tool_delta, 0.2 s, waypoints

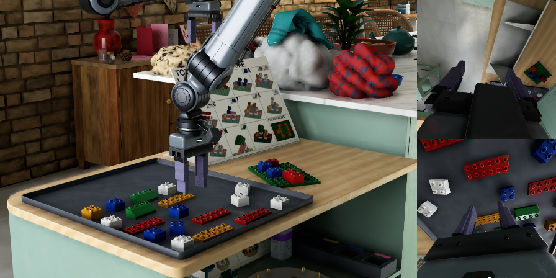R -40 477 1528, 0 100 -1, -69 0 -72, 48. L -15 214 2214, 0 100 0, 74 0 -68, 94. Base. Camera 540, 0 24 97, 100 0 0

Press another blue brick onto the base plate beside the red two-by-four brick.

R509542505500500494500 L500500500 B500500500
